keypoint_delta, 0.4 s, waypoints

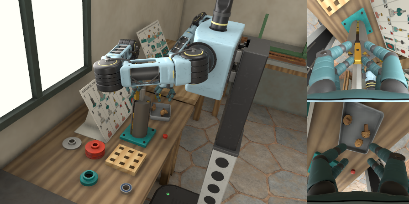R 149 823 1364, 0 100 0, 97 0 24, 44, tips 19 -30 131, 19 30 131, -19 30 131, -19 -30 131. L -22 653 1134, 17 98 13, -61 1 79, 23, tips 19 20 131, 19 -20 131, -19 -15 129, -19 14 129. Base. Camera 954, 6 53 85, 99 -11 0

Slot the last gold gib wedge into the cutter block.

R500500500496500498505500501t500500500i500500500m500500500r500500500 L503505499500499498495500505i500500500m500516493r500484493 B500500500
